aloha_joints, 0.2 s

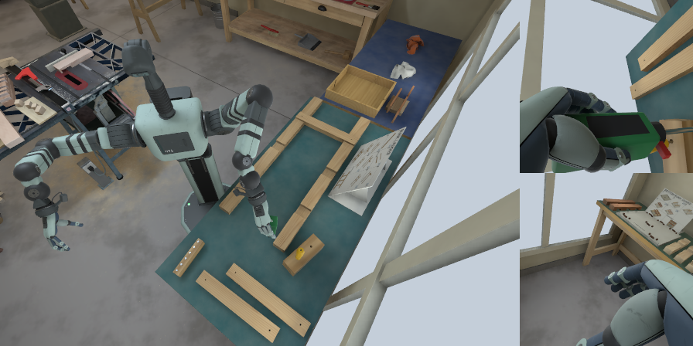R joints 141 94 67 114 72 0 -38, 450 -398 300, 15 43 -89, 94 -34 0, 80, tips 13 -7 104, 18 86 105, 3 86 105, -11 86 102. L joints 155 33 21 110 44 4 -47, 542 332 316, 8 41 -91, -99 17 -1, 36, tips 9 -20 106, 22 -68 106, 4 -70 107, -10 -91 101. Torso joints 812. Base. Camera 874 262 1206, -53 7 -84, 17 99 -2
[2.707, 0.575, 0.361, 1.929, 0.760, 0.074, -0.815, 0.44, 0.009, -0.020, 0.106, 0.022, -0.068, 0.106, 0.004, -0.070, 0.107, -0.010, -0.091, 0.101, 2.458, 1.639, 1.165, 1.991, 1.264, -0.003, -0.670, 1.00, 0.013, -0.007, 0.104, 0.018, 0.086, 0.105, 0.003, 0.086, 0.105, -0.011, 0.086, 0.102, 0.812, 0.000, 0.000, 0.000]

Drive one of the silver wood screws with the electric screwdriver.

[2.739, 0.577, 0.403, 2.021, 0.699, 0.073, -0.871, 0.26, 0.013, -0.056, 0.092, 0.020, -0.050, 0.103, 0.004, -0.057, 0.104, -0.010, -0.091, 0.102, 2.458, 1.640, 1.165, 1.991, 1.263, -0.003, -0.670, 1.00, 0.013, -0.007, 0.104, 0.018, 0.086, 0.105, 0.004, 0.086, 0.105, -0.011, 0.087, 0.102, 0.812, 0.000, 0.000, 0.000]
